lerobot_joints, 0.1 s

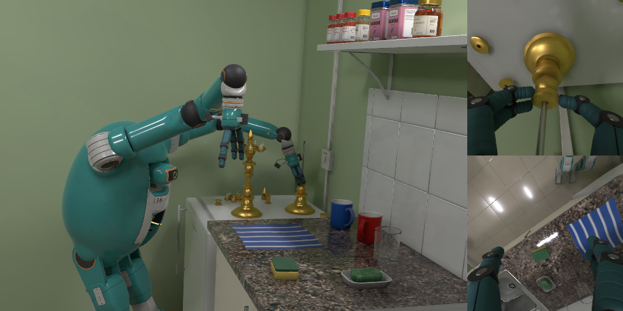R joints 133 5 95 70 74 114 39, 510 -321 367, 0 0 -100, 0 100 0, 126, tips 0 -75 146, 12 74 147, -12 74 147. L joints 89 92 -84 78 -82 58 116, 563 547 124, 38 7 -92, -32 95 -6, 33, tips 0 27 130, 12 -22 130, -12 -25 131. Torso joints 463. Base. Camera 981 -1772 633, -30 94 -17, 95 31 4
{"right_j1.pos": 132.5, "right_j2.pos": 4.7, "right_j3.pos": 95.4, "right_j4.pos": 69.8, "right_j5.pos": 73.5, "right_j6.pos": 114.4, "right_j7.pos": 38.6, "right_grip.pos": 100, "right_thumb_x.pos": 0.0, "right_thumb_y.pos": -74.9, "right_thumb_z.pos": 145.6, "right_index_x.pos": 11.5, "right_index_y.pos": 73.6, "right_index_z.pos": 146.7, "right_middle_x.pos": -11.5, "right_middle_y.pos": 73.7, "right_middle_z.pos": 146.7, "left_j1.pos": 88.9, "left_j2.pos": 91.9, "left_j3.pos": -84.4, "left_j4.pos": 78.3, "left_j5.pos": -82.0, "left_j6.pos": 57.9, "left_j7.pos": 116.5, "left_grip.pos": 26, "left_thumb_x.pos": 0.0, "left_thumb_y.pos": 26.9, "left_thumb_z.pos": 129.6, "left_index_x.pos": 11.5, "left_index_y.pos": -22.2, "left_index_z.pos": 130.2, "left_middle_x.pos": -11.5, "left_middle_y.pos": -24.7, "left_middle_z.pos": 130.9, "t1.pos": 463.1, "forward.pos": 0.0, "left.pos": 0.0, "turn_left.pos": 0.0}

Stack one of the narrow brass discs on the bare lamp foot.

{"right_j1.pos": 132.5, "right_j2.pos": 4.7, "right_j3.pos": 95.4, "right_j4.pos": 69.8, "right_j5.pos": 73.5, "right_j6.pos": 114.4, "right_j7.pos": 38.6, "right_grip.pos": 100, "right_thumb_x.pos": 0.0, "right_thumb_y.pos": -74.9, "right_thumb_z.pos": 145.6, "right_index_x.pos": 11.5, "right_index_y.pos": 73.6, "right_index_z.pos": 146.8, "right_middle_x.pos": -11.5, "right_middle_y.pos": 73.6, "right_middle_z.pos": 146.8, "left_j1.pos": 88.6, "left_j2.pos": 91.7, "left_j3.pos": -84.5, "left_j4.pos": 78.4, "left_j5.pos": -82.2, "left_j6.pos": 57.5, "left_j7.pos": 116.7, "left_grip.pos": 27, "left_thumb_x.pos": 0.0, "left_thumb_y.pos": 28.4, "left_thumb_z.pos": 129.6, "left_index_x.pos": 11.5, "left_index_y.pos": -23.7, "left_index_z.pos": 130.2, "left_middle_x.pos": -11.5, "left_middle_y.pos": -26.2, "left_middle_z.pos": 130.9, "t1.pos": 463.2, "forward.pos": 0.0, "left.pos": 0.0, "turn_left.pos": 0.0}
